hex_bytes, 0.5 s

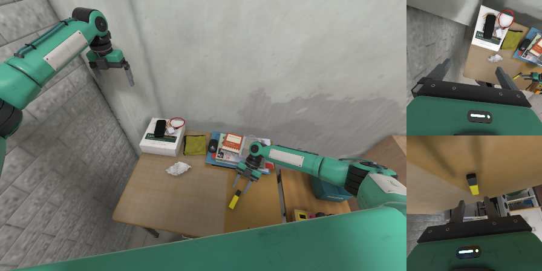R 178 787 315, -39 70 -59, 84 1 -54, 46. L -349 385 596, -1 100 0, 100 1 -6, 110. Base. Head -8 50. Camera 858, 0 77 63, 100 0 0

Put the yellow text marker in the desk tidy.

889828941800800800954800800800800800800000800800800800800
